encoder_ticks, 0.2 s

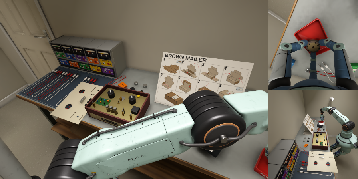R joints 67 59 43 10 75 -70, 251 -629 876, 0 1 -100, 100 2 0, 36, tips 0 -26 146, 23 13 146, -23 14 146. Torso joints 210. Base. Camera -108 -242 1454, 69 31 -65, 33 -94 -8
2808,2722,2534,2159,2897,1246,36,0,-26,146,23,13,146,-23,14,146,210,0,0,2048

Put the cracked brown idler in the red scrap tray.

2808,2736,2513,2159,2904,1248,21,0,-13,141,7,3,139,-7,5,139,210,0,0,2048
